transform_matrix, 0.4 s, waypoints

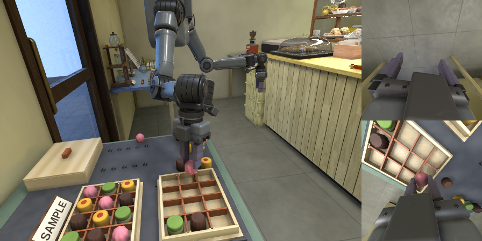R 160 -744 1022, -6 -10 -99, -86 50 0, 32. L 541 286 939, 0 0 -100, 0 -100 0, 94. Base. Camera 231 -1260 1369, -16 91 -39, 99 14 -8
right matrix: -0.500 -0.864 -0.060 0.160 -0.858 0.504 -0.098 -0.744 0.115 0.003 -0.993 1.022; gripper: 0.032
left matrix: 1.000 0.000 0.001 0.541 0.000 -1.000 0.000 0.286 0.001 0.000 -1.000 0.939; gripper: 0.094
base: 0.000 0.000 0.000

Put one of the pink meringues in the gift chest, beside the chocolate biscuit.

right matrix: -0.498 -0.865 -0.059 0.229 -0.859 0.501 -0.105 -0.860 0.121 -0.002 -0.993 1.021; gripper: 0.030
left matrix: 1.000 0.000 0.000 0.541 0.000 -1.000 0.000 0.286 0.000 0.000 -1.000 0.939
